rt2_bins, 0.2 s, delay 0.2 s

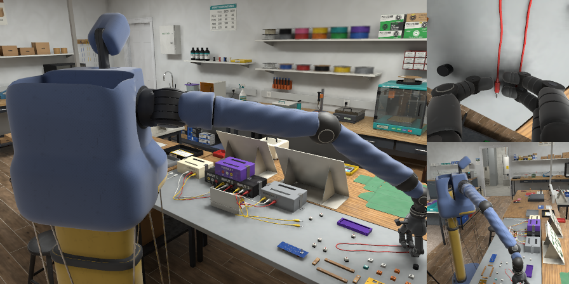R 288 -1205 15, 7 0 -100, 99 9 7, 14, tips 0 -19 159, 15 18 160, -15 18 160. Base. Camera -1071 -642 890, 93 19 -30, 20 -98 -1

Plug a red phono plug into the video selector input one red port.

0 128 128 126 128 128 128 231 128 128 128 128 128 128 128 128 128 128 128 128
